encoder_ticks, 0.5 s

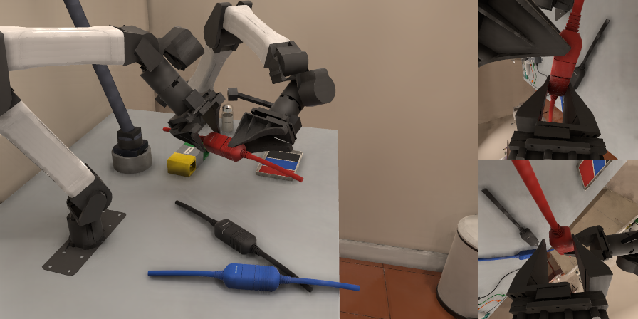R joints 52 -29 125 51 113 78, 250 -105 961, 63 15 -76, 38 79 47, 48. L joints 40 36 71 46 33 31, 313 -114 957, -35 -80 -49, 19 45 -87, 29. Camera 523 -865 1358, -23 85 -48, 96 27 2
2636,1718,3466,2624,3339,2933,48,2503,2457,2853,2576,2424,2405,29

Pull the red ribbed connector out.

2610,1720,3470,2596,3321,2902,28,2502,2459,2850,2574,2427,2407,19
